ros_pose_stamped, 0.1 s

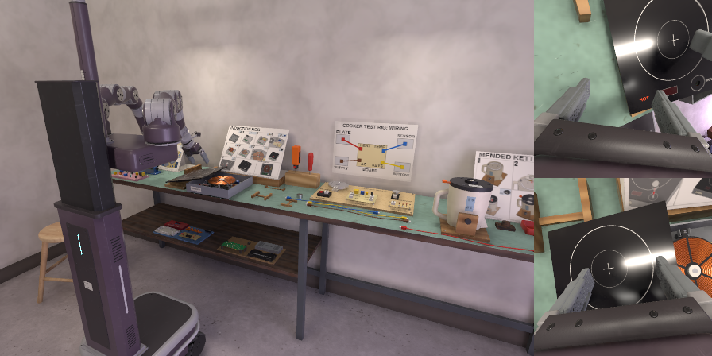R 610 90 134, 51 -11 -85, 0 -99 13, 94. L 561 284 113, 22 -43 -88, -39 -86 33, 94. Base. Camera -797 -1060 575, 85 43 -29, 45 -89 -1
right_pose: {position: {x: 0.6098, y: 0.0899, z: 0.1341}, orientation: {x: 0.962, y: 0.019, z: 0.264, w: 0.064}}
right_gripper: {position: 0.0937}
left_pose: {position: {x: 0.5612, y: 0.2838, z: 0.1134}, orientation: {x: 0.953, y: -0.173, z: 0.149, w: 0.200}}
left_gripper: {position: 0.0939}
base: {forward: 0.0000, left: 0.0000, turn_left: 0.000}

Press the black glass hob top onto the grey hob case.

right_pose: {position: {x: 0.6097, y: 0.0891, z: 0.1339}, orientation: {x: 0.962, y: 0.019, z: 0.264, w: 0.063}}
left_pose: {position: {x: 0.5612, y: 0.2830, z: 0.1138}, orientation: {x: 0.953, y: -0.173, z: 0.149, w: 0.200}}
base: {forward: -0.0054, left: -0.0380, turn_left: 0.001}
